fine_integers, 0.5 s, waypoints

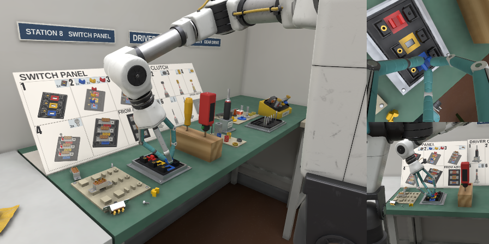R 435 -205 52, -7 -45 -89, -92 -32 23, 12, tips 0 -14 199, 9 6 198, -11 7 199. Camera 32 340 377, 52 -80 -30, -83 -55 4
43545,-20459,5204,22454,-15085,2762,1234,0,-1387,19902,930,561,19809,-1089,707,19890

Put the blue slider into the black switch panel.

43635,-20404,4250,22257,-15366,2668,0,0,-1154,19830,912,575,19827,-857,342,19782
